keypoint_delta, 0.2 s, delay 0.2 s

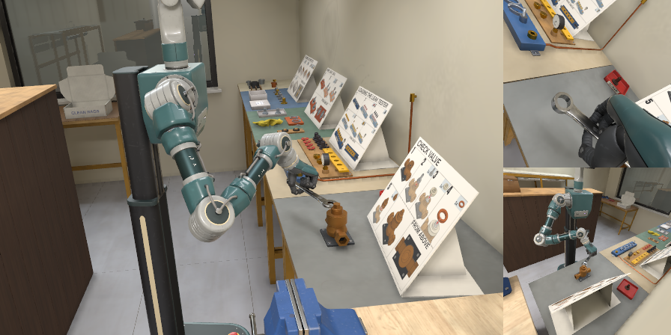R 124 595 1343, 0 100 0, 83 0 56, 0, tips 18 40 106, 19 50 107, 6 45 62, -10 43 56, -22 42 51. Base. Camera 684, -2 34 94, 100 6 0

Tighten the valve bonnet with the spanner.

R501500505t501511494i502491494m500499501r500500500l501500500 B500500500
